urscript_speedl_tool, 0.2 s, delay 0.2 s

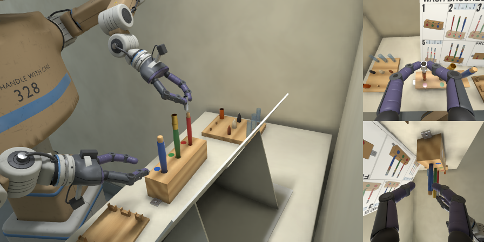R -129 372 496, 75 41 53, -58 0 82, 36, tips 0 -26 146, 0 26 147. L -12 294 687, 70 58 -41, -51 0 -86, 8, tips 0 14 146, 0 -11 147. Base. Camera 509, -3 47 88, 100 7 0

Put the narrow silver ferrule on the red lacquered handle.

speedl(in_tool([0.000, 0.000, 0.000, 0.00, 0.00, 0.00]), a=5) # right
rq_move(183) # right
set_thumb([0.000, 0.000, 0.000]) # right
set_index([0.000, 0.000, 0.000]) # right
speedl(in_tool([-0.013, -0.004, 0.024, 0.01, -0.04, 0.03]), a=5) # left
rq_move(255) # left
set_thumb([0.000, 0.000, 0.000]) # left
set_index([0.000, 0.000, 0.000]) # left
set_base([0.000, 0.000, 0.00])
